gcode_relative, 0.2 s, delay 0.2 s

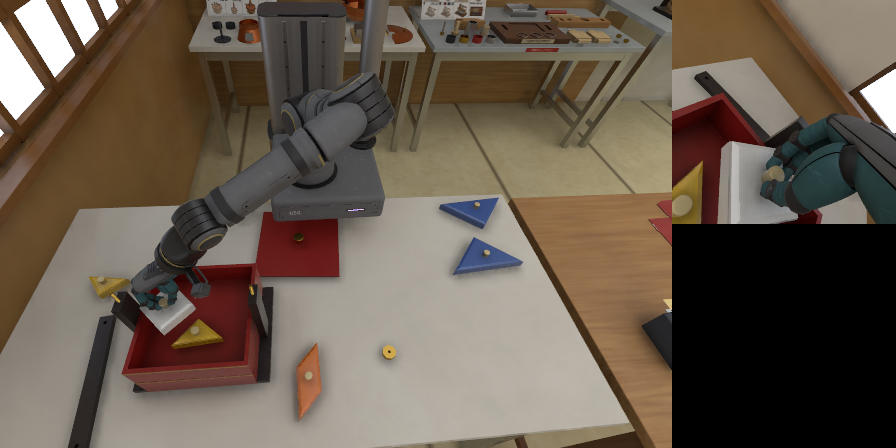R 432 -288 173, 1 -3 -100, 10 -99 3, 6, tips 13 29 104, 20 50 105, 5 47 105. Base. Camera 747 -20 754, -63 9 -77, 10 99 4

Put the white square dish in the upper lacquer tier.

G91 G1 X-1.5 Y0.1 Z-12.4 A1.5 B-0.4 C-1.5 S0.0
